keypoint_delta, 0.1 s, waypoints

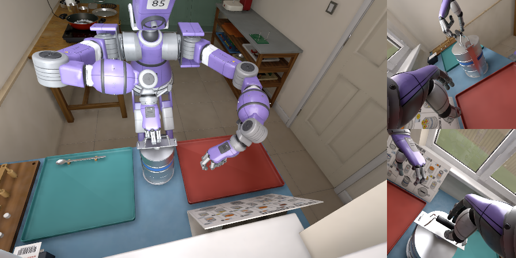R -88 614 519, 3 100 1, 17 1 -99, 26, tips 15 26 124, 23 67 126, 6 67 125, -10 42 60. L 150 672 442, 0 100 0, 96 0 28, 54, tips 15 -12 124, 24 -81 125, 6 -81 126, -10 -40 66. Base. Camera 879, 7 73 68, 99 -10 0

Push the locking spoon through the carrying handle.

R500500500499499504501499495t500500500i500501500m500500500r500499503 L500501500505499502497500499t500500500i500500500m500500500r500500500 B500500500
